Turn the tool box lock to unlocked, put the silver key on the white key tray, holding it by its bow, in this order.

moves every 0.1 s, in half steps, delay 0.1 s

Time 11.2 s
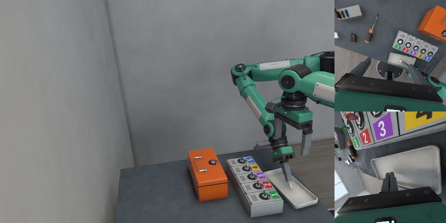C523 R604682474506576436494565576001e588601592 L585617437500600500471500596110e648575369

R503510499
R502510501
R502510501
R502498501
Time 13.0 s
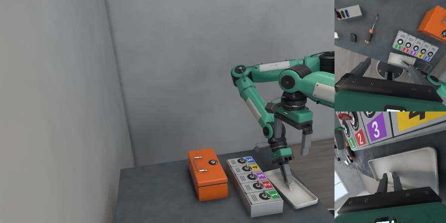C523 R603685475506576436494565576016e589603593 L585617437500600500471500596110e648575369

R501456534e510456533
R501434534502500501529e511438531
R502418526e513432530 Le497504501
R502414518e514438528
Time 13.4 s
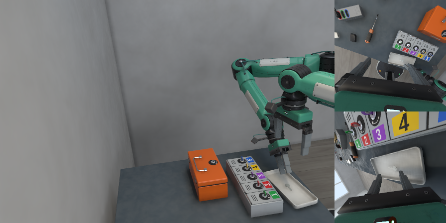C523 R603676482506576436494564576059e591595601 L585617437500600500471500596110e648575369

R501430511e511450516
R503450505e508468509
R502472501e503480505
hold
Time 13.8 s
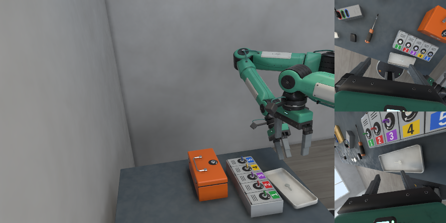C523 R603661485506577436494564576060e594584606 L585617437500600500471500596110e648576369

hold
hold
hold
hold
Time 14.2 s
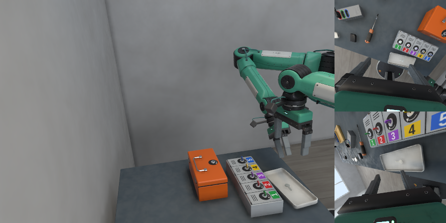C523 R603660485506577436494564576060e594583606 L585617437500600500471500596110e648576369

hold
hold
R503500499
hold
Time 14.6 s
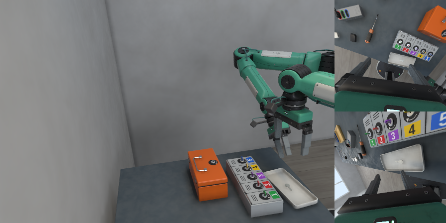C523 R603660485506577436494564576060e594583606 L585617437500600500471500596110e648576369

hold
hold
hold
hold
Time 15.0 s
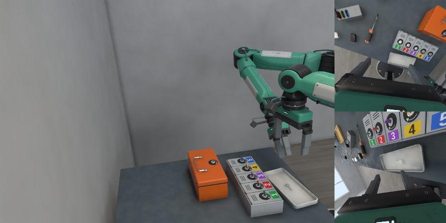C523 R603660485506577436494564576060e594583606 L585617437500600500471500596110e648576369

done
